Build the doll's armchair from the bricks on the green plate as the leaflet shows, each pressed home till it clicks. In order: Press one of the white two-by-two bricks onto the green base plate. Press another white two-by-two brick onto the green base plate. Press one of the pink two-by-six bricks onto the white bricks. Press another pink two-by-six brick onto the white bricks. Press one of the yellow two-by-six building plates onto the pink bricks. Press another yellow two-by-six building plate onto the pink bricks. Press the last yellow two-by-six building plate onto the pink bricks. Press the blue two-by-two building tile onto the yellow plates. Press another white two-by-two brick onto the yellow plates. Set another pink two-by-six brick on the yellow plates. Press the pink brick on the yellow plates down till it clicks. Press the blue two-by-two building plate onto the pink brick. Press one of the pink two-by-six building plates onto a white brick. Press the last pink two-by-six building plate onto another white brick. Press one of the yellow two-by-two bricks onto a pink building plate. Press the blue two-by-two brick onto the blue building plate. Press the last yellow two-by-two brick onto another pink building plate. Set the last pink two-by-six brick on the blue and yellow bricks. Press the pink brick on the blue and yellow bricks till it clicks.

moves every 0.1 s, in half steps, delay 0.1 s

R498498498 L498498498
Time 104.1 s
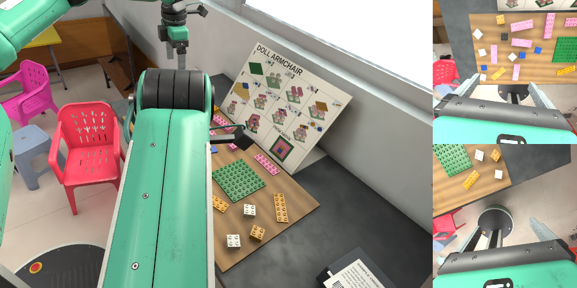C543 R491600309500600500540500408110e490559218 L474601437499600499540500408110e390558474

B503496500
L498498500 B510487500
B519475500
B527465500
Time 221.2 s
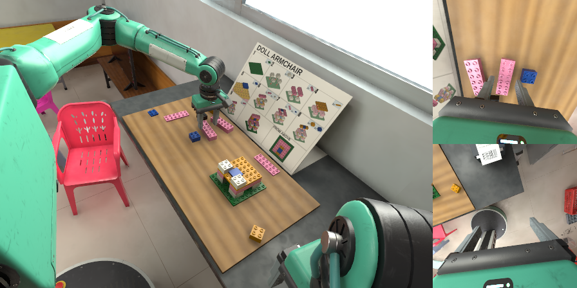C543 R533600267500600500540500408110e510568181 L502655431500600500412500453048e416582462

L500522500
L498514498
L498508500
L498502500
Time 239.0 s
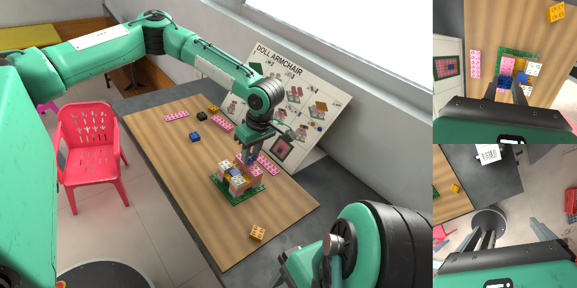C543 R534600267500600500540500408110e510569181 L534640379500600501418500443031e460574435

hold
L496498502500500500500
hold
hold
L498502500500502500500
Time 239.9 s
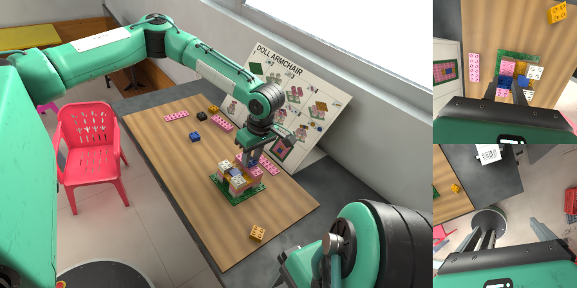C543 R533600267500600500540500408110e510569181 L535643378500600500417500444031e462576435

L500502498
L500500502
L498500504
L496500506
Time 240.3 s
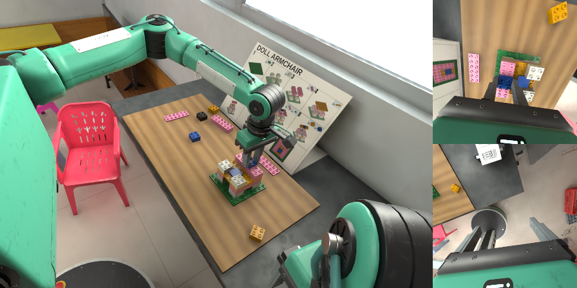C543 R533600267500600500540500408110e510569181 L535643378500600500417500444031e462577434

L492500505
L494500500
L496500496
L498500498
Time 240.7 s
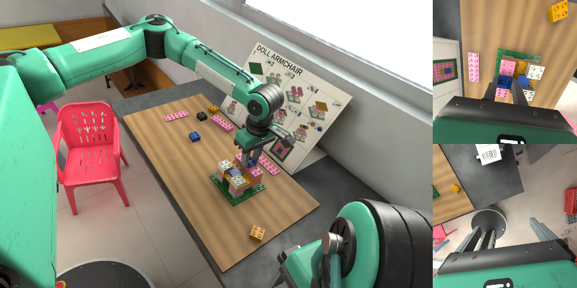C543 R533600267500600500540500408110e510569181 L534643378500600500417500444031e461577435

L500502500
L500508500
L500516500
L500520500
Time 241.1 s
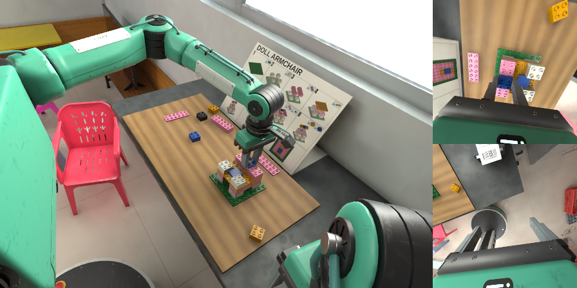C543 R533600267500600500540500408110e510569181 L534644378500600500417500444031e462577435

L500520500
hold
hold
hold
L500510500
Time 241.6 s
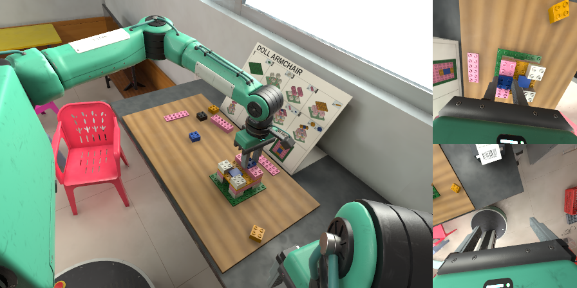C543 R533600267500600500540500408110e511569181 L534644378500600500417500444031e462578435

L498502500500500500510
L498500500500500500508
L498496500
hold
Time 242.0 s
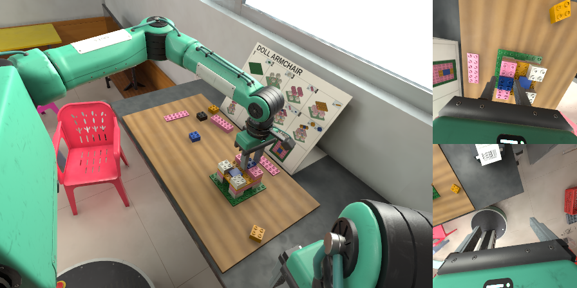C543 R534600267500600500540500408110e511569181 L535645378500600500417500444039e462578435

L496492500
L498476502
L504458506500500500508e502478496
L522456520e505478492
